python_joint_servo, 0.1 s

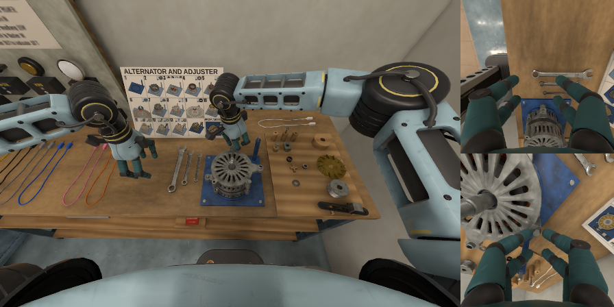R joints 100 11 -107 84 -87 82 -143, 491 -20 131, 10 -14 -99, 82 57 0, 14, tips 18 -15 131, 19 15 131, -19 15 131, -19 -15 131. L joints 108 73 -108 128 -86 86 54, 379 260 164, 1 0 -100, 100 0 1, 55, tips 19 35 132, 19 -36 131, -19 -35 131, -19 35 131. Torso joints 740. Base. Head 0 54. Camera 126 2 578, 58 0 -81, 0 -100 0
right.servo_j([1.741, 0.185, -1.861, 1.462, -1.513, 1.440, -2.496])
right.gripper.move(0.014)
right.move_thumb(0.018, -0.015, 0.131)
right.move_index(0.019, 0.015, 0.131)
right.move_middle(-0.019, 0.015, 0.131)
right.move_ring(-0.019, -0.015, 0.131)
left.servo_j([1.889, 1.267, -1.878, 2.234, -1.505, 1.506, 0.947])
left.gripper.move(0.055)
left.move_thumb(0.019, 0.035, 0.132)
left.move_index(0.019, -0.036, 0.131)
left.move_middle(-0.019, -0.035, 0.131)
left.move_ring(-0.019, 0.035, 0.131)
torso.move(0.740)
base.move(0.000, 0.000, 0.000)
head.move(0.001, 0.950)

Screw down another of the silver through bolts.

right.servo_j([1.740, 0.186, -1.861, 1.463, -1.514, 1.439, -2.500])
right.gripper.move(0.013)
right.move_thumb(0.018, -0.012, 0.131)
right.move_index(0.019, 0.013, 0.131)
right.move_middle(-0.019, 0.012, 0.131)
right.move_ring(-0.019, -0.013, 0.131)
left.move_thumb(0.019, 0.036, 0.131)
left.move_index(0.019, -0.035, 0.131)
left.move_ring(-0.019, 0.034, 0.131)
head.move(0.000, 0.950)
